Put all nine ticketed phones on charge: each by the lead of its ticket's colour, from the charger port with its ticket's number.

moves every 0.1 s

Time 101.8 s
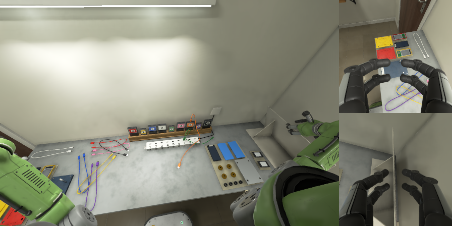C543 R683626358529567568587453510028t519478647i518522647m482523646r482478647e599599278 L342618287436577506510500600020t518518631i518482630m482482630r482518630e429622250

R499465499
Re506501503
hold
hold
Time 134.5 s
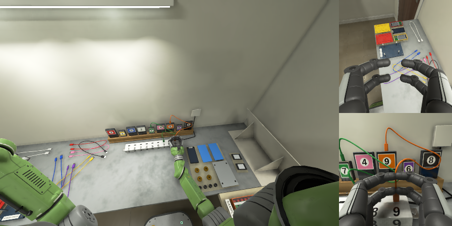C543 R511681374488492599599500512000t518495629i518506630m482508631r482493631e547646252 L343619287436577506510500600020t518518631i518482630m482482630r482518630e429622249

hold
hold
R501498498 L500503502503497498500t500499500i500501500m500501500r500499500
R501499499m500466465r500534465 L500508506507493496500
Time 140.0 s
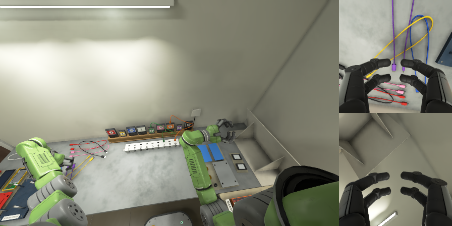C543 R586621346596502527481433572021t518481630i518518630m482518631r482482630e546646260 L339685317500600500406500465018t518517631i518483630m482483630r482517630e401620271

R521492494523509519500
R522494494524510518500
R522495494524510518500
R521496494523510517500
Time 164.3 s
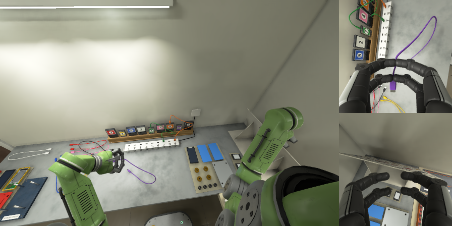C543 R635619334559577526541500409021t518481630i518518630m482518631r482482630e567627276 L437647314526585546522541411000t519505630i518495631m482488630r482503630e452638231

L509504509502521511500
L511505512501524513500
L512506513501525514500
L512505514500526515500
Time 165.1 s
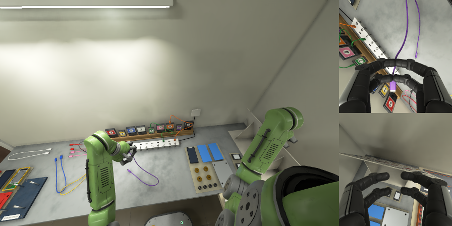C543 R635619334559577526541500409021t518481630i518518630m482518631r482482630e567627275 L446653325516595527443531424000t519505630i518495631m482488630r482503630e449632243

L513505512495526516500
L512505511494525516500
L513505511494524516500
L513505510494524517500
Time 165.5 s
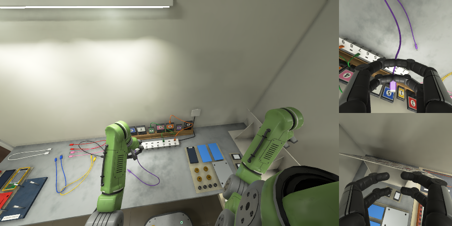C543 R635619334559577526541500409021t518481630i518518630m482518631r482482630e567627275 L451655330501599515414509449000t519505630i518495631m482488630r482503630e450626251

L512505509495524518500
L511504509495523519500
L511505508496523520500
L512505508496522520500
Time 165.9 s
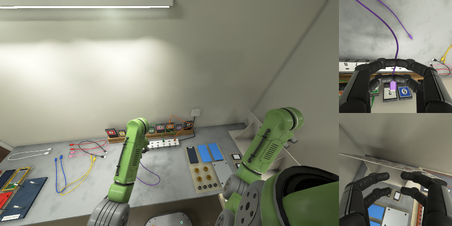C543 R635619334559577526541500409021t518481630i518518630m482518631r482482630e567627275 L456657334478597511404481481000t519505630i518495631m482488630r482503630e455622256

L512505508497522520500
L511504509498522521500e513497503
L511505508498522522500e512499501
L511505508498521522500e512501500
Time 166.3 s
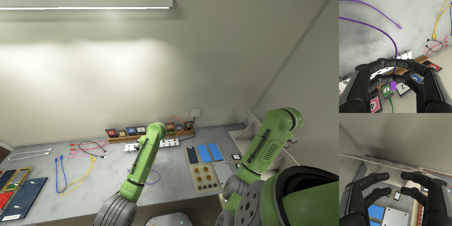C543 R634620334559577526541500409021t518481630i518518630m482518631r482482630e566628275 L460660338454587517413452512000t519505630i518495631m482488629r482503630e460621258

L511505508498521522500e511504499
L511505508499521522500e510505498
L511505508499521522500
L510506508498520522500
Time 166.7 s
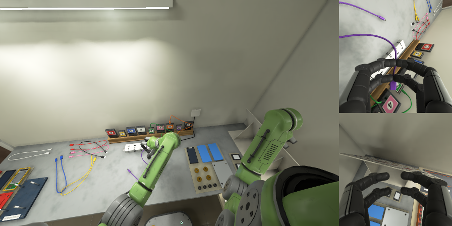C543 R634620334559577526541500409021t518481630i518518630m482518631r482482630e566628275 L464662343436570531440429536000t519505630i518495631m482488629r482503630e464623257

L510505508498520522500
L510506508499520523500
L510506508499521523500
L510506508498520523500
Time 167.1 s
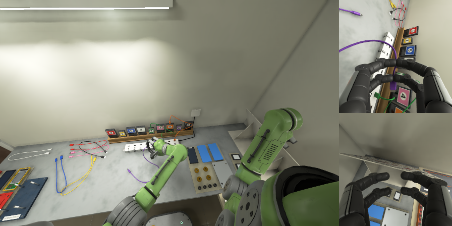C543 R634620334559577526541500409021t518481630i518518630m482518631r482482630e566628275 L468664347428549549478417551000t519505630i518495631m482488629r482503630e467626255

L510505508498520523500
L509506509498520523500
L509507509498520523500
L508506509498519524500
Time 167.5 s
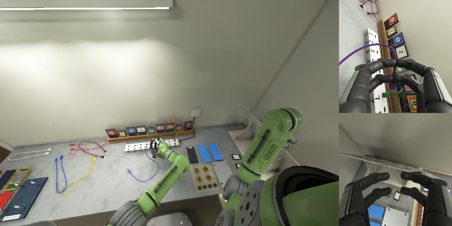C543 R634620334559577526541500409021t518481630i518518630m482518631r482482630e566628275 L473666352431527568521419554000t519505630i518495631m482488629r482503630e466630253

L508506509498519524500
L507506510498519524500
L506506510498518524500
L505506511498518525500
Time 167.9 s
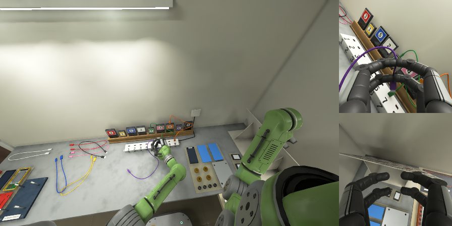C543 R634620334559577526541500409021t518481630i518518630m482518631r482482630e566628275 L476668356443510582556432547000t519505630i518495631m482488629r482503630e464633251

L504507511498518525500
L502507512498517525500
L501506512498517525500
L499506513497516526500e490502496
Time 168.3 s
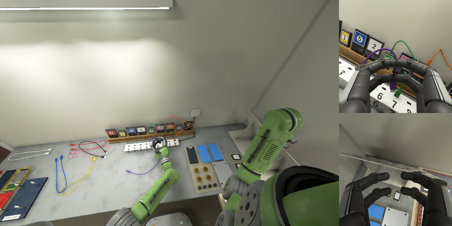C543 R634620334559577526541500409021t518481630i518518630m482518631r482482630e566628275 L479670362463496593586460532000t519505630i518495631m482488629r482503630e461636249

Re502503502 L497506512497515525500e491500498
L496506511497512521500e492500499
L496506509498509516500
L497507508499505509500
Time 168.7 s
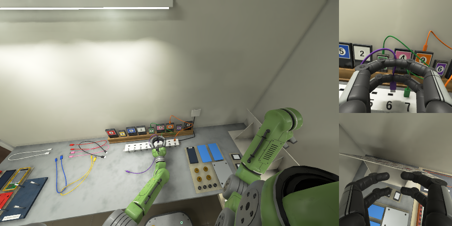C543 R634620334559577526541500409021t518481630i518518630m482518631r482482630e567629276 L479673368486492599599494514000t519505630i518495631m482488629r482503630e458636249

L498510506
L498507503
L499502501
hold
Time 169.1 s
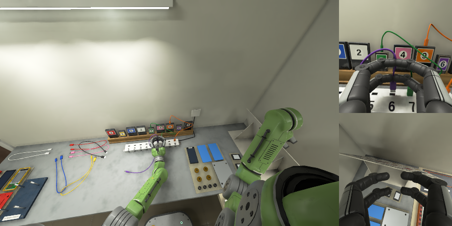C543 R634620334559577526541500409021t518481630i518518630m482518631r482482630e567629276 L479676370487492599599497512000t519505630i518495631m482488629r482503630e458637251

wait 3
L499499499
hold
hold
L499500500500500501500
L499503501500500502500
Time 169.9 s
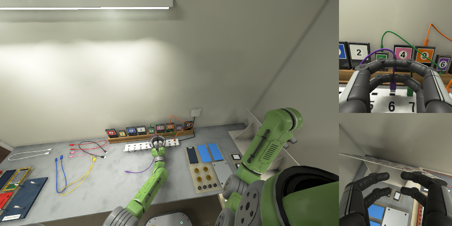C543 R634620334559577526541500409021t518481630i518518630m482518631r482482630e567629276 L479676370487492599599497512000t519505630i518495631m482488629r482503630e458637251

L499504501500499503500
L499505501
L500504501500500501500
L499504500
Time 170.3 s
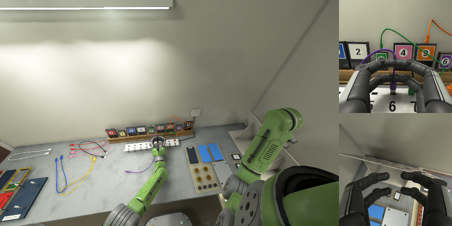C543 R634620334559577526541500409021t518481630i518518630m482518631r482482630e567629276 L479678371487492599599500513000t519505630i518495631m482488629r482503630e459638253

L499504499
L499504498
L499504495
L499506492
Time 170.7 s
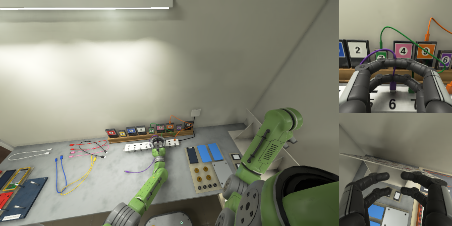C543 R634620334559577526541500409021t518481630i518518630m482518631r482482630e567629276 L479679371487492599599500513000t519505630i518495631m482488629r482503630e460638254

L499508493
L498511495
L498513495
L498514494
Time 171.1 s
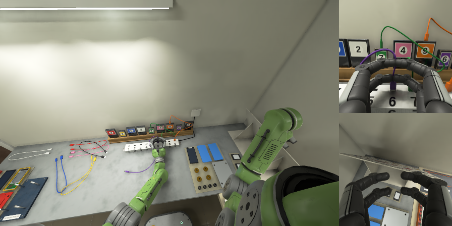C543 R634620334559577526541500409021t518481630i518518630m482518631r482482630e567629276 L479680371487490599599500513000t519505630i518495631m482488630r482503630e460639255

L497514494
Lr500468465
hold
hold
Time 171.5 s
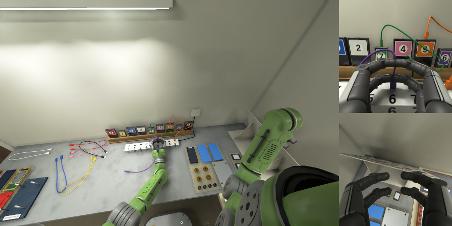C543 R634620334559577526541500409021t518481630i518518630m482518631r482482630e567629276 L479681370487490599599500513000t519505630i518495631m482488630r482503631e460639255

L498507496
L498504496
L499501496
L499499497
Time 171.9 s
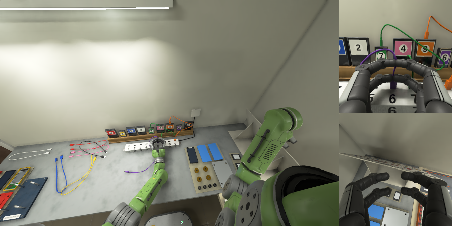C543 R634620334559577526541500409021t518481630i518518630m482518631r482482630e567629276 L479681370487491599599500513000t519505630i518495631m482488630r482503631e460639254

L499497497
hold
L499496497
hold
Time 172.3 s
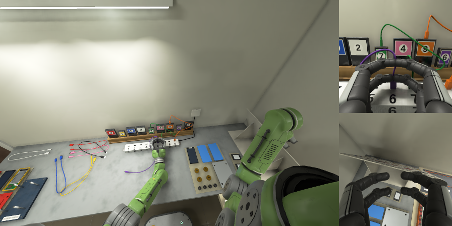C544 R634620334559577526541500409021t518481630i518518630m482518631r482482630e567628275 L479681369487492599599500513000t519505630i518495631m482488630r482503631e459639252

hold
R495500499498496499500t500502500i500498500m500498500r500502500 L500497497
R489502501496491498500t500502499i500497499m500496498r500503499 L500499497i500534466
R482505503492484497500t500506497i500490495m500489495r500510495 Lt500483485i500526477m500527479r500476476
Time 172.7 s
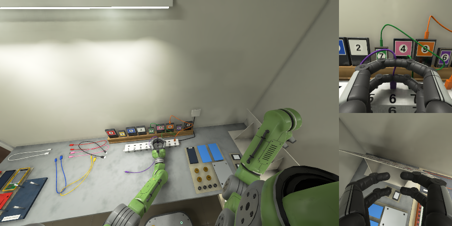C544 R633620334558577527544498410019t518482630i518517630m482517631r482483630e566629274 L479681369487492599599500513000t519505630i518495631m482488630r482503631e459639252

R477507505489479496500t500501500i500498499m500498499r500502499 L499498496t500493494i500511491m500516492r500490491
R474510507487475496500t500505498i500493497m500493497r500507497 L500497488t500507499i500492499m500499499r500509499
R472512508487474496500t500498502i500504503m500505503r500496503 L500495477499498500500t500513501i500486500m500493500r500516499
R472512508487473495500 L494489467500494499500t500514500i500485499m500491500r500517499
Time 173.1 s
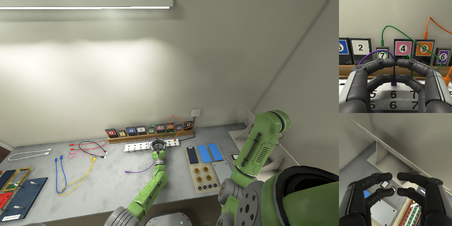C544 R623625338553579532571480433008t518487629i518511628m482510628r482489628e562631272 L479681365486492599599500514006t519512630i518490630m482488629r482509629e458638249

R472512508487472495500r500495503 L483483464501488498500t500507501i500491501m500493501r500510501
R471512509487472495500 L470476469500480497500i500498501r500503501
R471513509487472495500 L460471476499473496500t500498500
R472513510487472494500e494507499 L455465482498470495500i500501500r500499500
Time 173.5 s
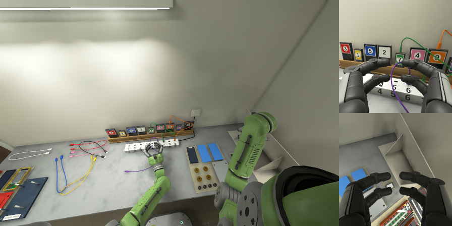C543 R611630343546581537588464471016t518484631i518515631m482515631r482485631e558634271 L468672353462494592593497538021t519519631i518481631m482481630r482519631e455635241

R472513509488472494500e494508500 L454462485496470494500m500501500
R472513508488472495500 L454459486495471493500
R471513507488472495500 L455456486494471492500
R471513506489472495500e496502499 L455455486493473491500e502478507
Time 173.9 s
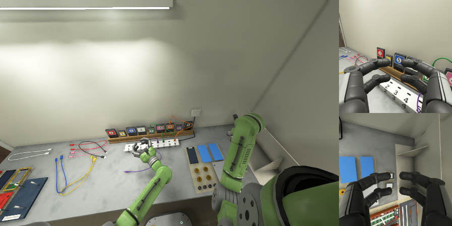C543 R601635346538584539589455509016t518484631i518515631m482516631r482485631e555637270 L451658347433503574574493567020t519518631i518482631m482482630r482519630e454629240

R470513506489472494500 L454454486493475490500
R470513506490472494500 L453455486493477490500e500483507
R470513505490471494500 L452456486493478489500e500491509
R471512504490471495500e498503501 L451457485493480489500e500499511
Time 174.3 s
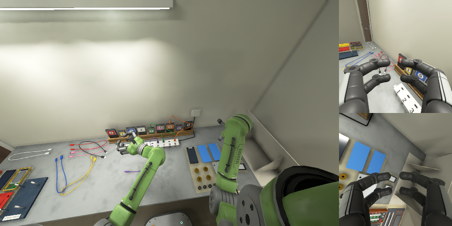C543 R587642349529587539569452554016t518484631i518515631m482516631r482485631e553639269 L430639340413523544544494590020t519518631i518482631m482482630r482518630e454621242

R470512504490471494500e495500498 L450459484493481488500e499499514
R470512503491471494500e495500498 L448463483494483487500
R470512503491471494500 L445466482494484487500
R470511501491471494500 L442473480494486487500
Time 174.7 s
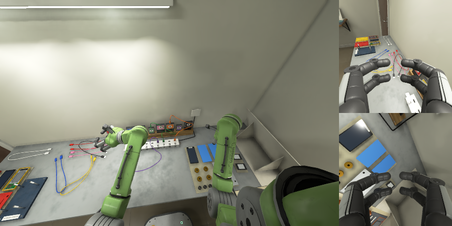C543 R574647351521590537536457583016t518484631i518515631m482516631r482485631e551639268 L409624333412542520521497598020t519518631i518482631m482482630r482518630e452618247

R469511501492471495500 L440479478495488486500
R469511500492471495500 L439485475496490486500
R469511499493471495500 L440489473496492487500
R469510498493470495500 L441493469497494488500
